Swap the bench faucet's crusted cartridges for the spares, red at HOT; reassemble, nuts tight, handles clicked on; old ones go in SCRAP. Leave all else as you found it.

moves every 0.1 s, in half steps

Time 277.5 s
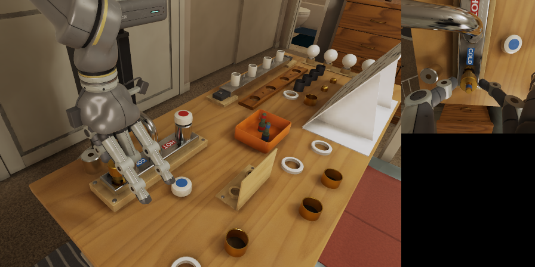C537 R458598351500600500583500444042t500466676i530625657m500532678r470625656e390494414

R500502500501404502500t500505500
R500502500501428502500t500505500m500494500e500500500
R500502500500468500500t500508498i500498502m500486496r500497503
Rt500518493i500493506m500472488r500493506
Rt500523490m500464483r500493506
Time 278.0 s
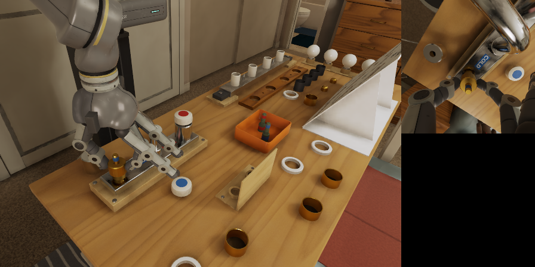C537 R459598351500600500600500493030t500472676i530622659m500526678r470623659e390495414

Rt500519492i500492506m500468486r500492506
R500500500500522500500t500521492i500492506m500467486r500492506
R500500500500562500500i500492506m500466486r500492506
R500500500500588500500i500492505m500466485r500492505e500500500
R500500500500596500500i500492505r500492505
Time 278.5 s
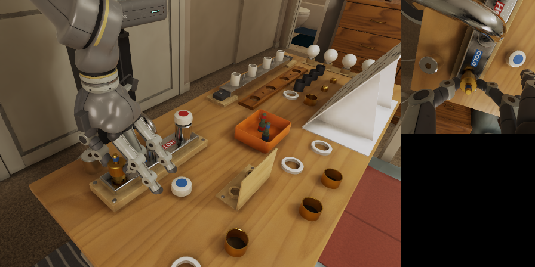C537 R459598351500600500588500453029t500473675i530610668m500526678r470610668e390495414

R500500500500596500500i500492505r500492505e498500501
R500500500500596500500i500492505r500492505
R497500499500596500500e498500501
R497500499500596500500
R497500499500596500500e496500502
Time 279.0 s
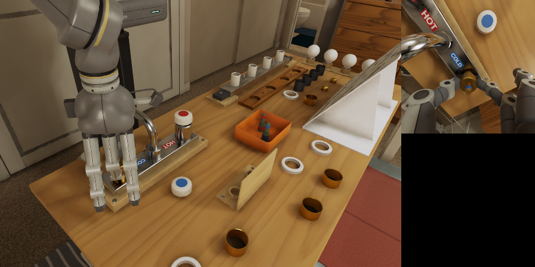C537 R459598351500600500515500401029t500473675i530600675m500526678r470600674e390496414

R497500499500596500500
R498500501500596500500e496500502
R498500501500596500500e496504500
R498500501500596500500
R498500501500596500500e498502501
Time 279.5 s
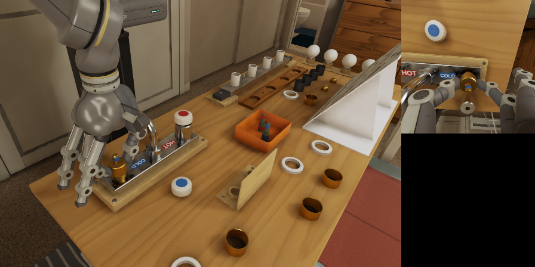C537 R459598351500600500429500429029t500473675i530600675m500526678r470600675e389496414

R498500501500596500500
R498500501500596500500e497506499
R498500501500596500500m500467486r500499500
R498500501500596500500
R498500501500596500500e495502503
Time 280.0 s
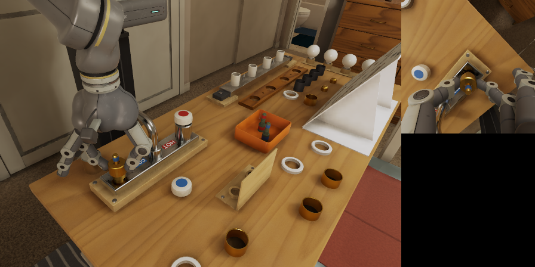C537 R459598351500600500401500515029t500473675i530600675m500526678r470599675e389498414

R498500501500582500500t500521493m500468487r500497501
R498500501500552500500
R498500501500526500500
R498500501500518500500t500520493m500470488r500498501
R498500501500516500500e496506500
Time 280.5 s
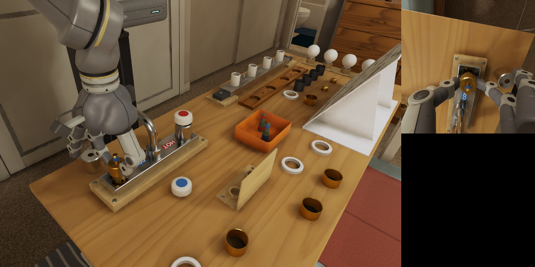C537 R459598351500600500419500558030t500472675i530600675m500525678r470596676e389498414

R498500501500516500500t500519493m500471488
R498500501500516500500m500472489
R499500503500516500500
R498500501500516500500
R498500501500516500500e494508501
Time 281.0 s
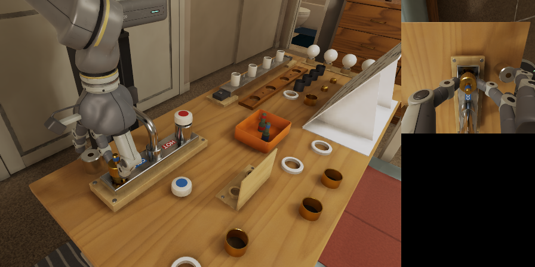C537 R459598351500600500429500571030t500472675i530600675m500525678r470595676e388500414

R499500503500516500500
R499500503500518500500e491518500
R502502504500516500500e479556499
R501500502500516500500t500516495m500477491e471592501
R498500501500510500500t500507498m500490497e482578500
